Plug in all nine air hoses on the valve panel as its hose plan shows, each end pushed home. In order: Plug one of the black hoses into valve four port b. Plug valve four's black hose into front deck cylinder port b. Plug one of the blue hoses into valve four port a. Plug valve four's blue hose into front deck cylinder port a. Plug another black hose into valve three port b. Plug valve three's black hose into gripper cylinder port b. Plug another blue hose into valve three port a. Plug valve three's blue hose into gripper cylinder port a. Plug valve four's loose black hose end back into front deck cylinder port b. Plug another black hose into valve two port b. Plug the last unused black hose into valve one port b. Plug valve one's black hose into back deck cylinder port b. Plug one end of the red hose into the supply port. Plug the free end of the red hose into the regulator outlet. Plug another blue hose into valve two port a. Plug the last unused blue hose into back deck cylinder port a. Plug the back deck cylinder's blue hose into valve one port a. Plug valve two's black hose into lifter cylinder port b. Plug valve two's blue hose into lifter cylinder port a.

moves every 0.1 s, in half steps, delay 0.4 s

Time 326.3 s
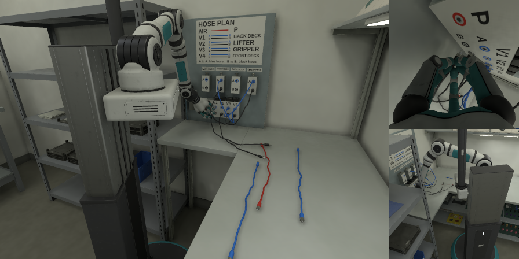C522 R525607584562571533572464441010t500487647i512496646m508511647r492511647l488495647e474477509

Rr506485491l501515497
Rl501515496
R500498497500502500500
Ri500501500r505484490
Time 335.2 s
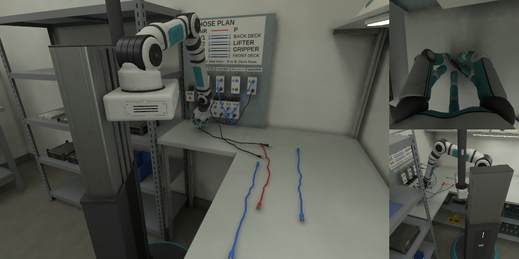C522 R505625583488585551518553417033t500475647i523492647m515520647r485520646l476492647e492482505

R499504494t500507497i491503496m494493496r506493496l510503496
R500504493t500504498i494502497m496496497r503496498l506502497
R499502492t500503498i495502498m497496498r503497498l505501498
Rt500502499r503498499l503501499
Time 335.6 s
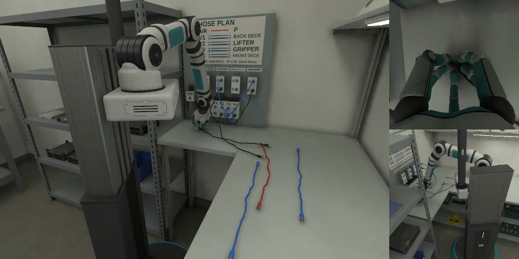C522 R505627583488585551518553417026t500478646i520493646m513516646r487517645l479493646e492484505

R498498496t500498502i504499503m501503503r499503503l497499503
Rt500499503i502499504m500502503r500502503l498499504
Rt500500503m499501503r501501503l499500503
Rt500503501i498501501m498499502r502499502l502501501
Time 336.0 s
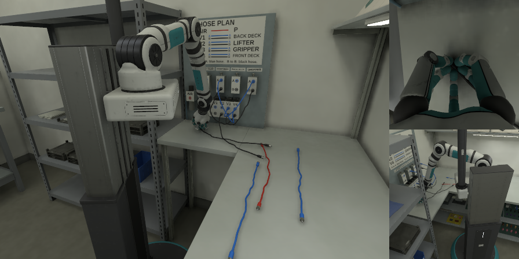C522 R505628582488585552518553417016t500484644i513496643m510512643r490512643l487496643e493484505

Rt500505500i496501500m498498501r502498501l504501500
Rt500502499i497501499m498499499r502499499l503501499
Rt500505497i492503496m495495496r505496496l508502496
Rt500506497i490503495m493494495r507494495l510503495
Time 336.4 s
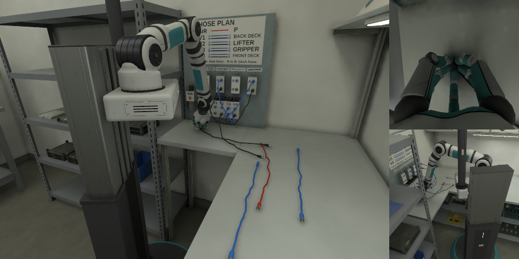C522 R505627582488585552518553417016t500483647i516495647m510512646r490512646l485495647e493484505

Rt500505498i493503496m494495497r506495497l507503496
R500496497l505502497
R501492496t500496502i502499502m500503502r501501502l497499502
R499488494t500500501i499500500m497499499r502499499l501501500
